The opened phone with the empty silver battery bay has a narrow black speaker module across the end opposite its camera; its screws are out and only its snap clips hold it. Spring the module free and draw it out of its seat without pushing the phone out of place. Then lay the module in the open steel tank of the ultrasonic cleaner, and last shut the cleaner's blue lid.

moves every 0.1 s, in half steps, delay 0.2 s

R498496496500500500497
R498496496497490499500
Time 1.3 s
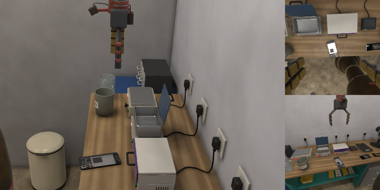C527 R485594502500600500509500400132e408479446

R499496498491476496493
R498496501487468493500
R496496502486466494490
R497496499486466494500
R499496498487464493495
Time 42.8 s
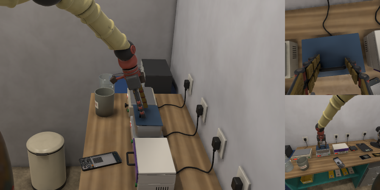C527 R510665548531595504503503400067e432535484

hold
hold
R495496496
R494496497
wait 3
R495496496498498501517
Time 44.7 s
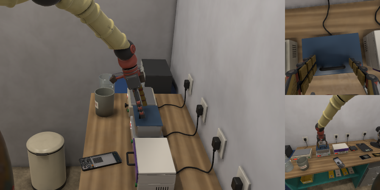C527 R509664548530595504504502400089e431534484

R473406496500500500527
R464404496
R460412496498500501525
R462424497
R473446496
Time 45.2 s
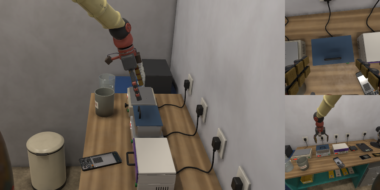C527 R504642548531595504505503400120e424520478

R487474498
R496494497
hold
hold
hold
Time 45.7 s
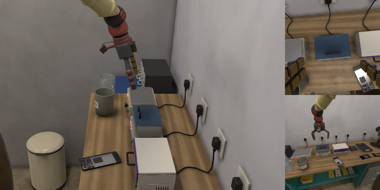C527 R500633547530595503505502400132e420513475

hold
hold
hold
hold
hold
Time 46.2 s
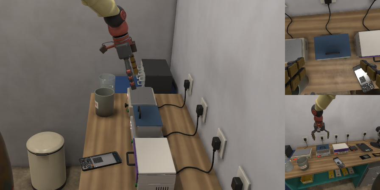C527 R499633547530595503505502400132e420513475

hold
hold
hold
hold
hold
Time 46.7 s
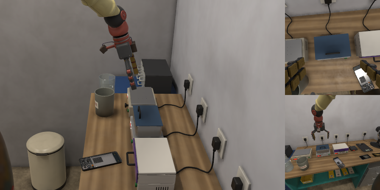C527 R499633547530595503504502400132e420513475

hold
hold
hold
hold
hold
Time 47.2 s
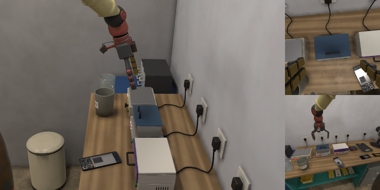C527 R499633547530595503504502400132e420513475

done
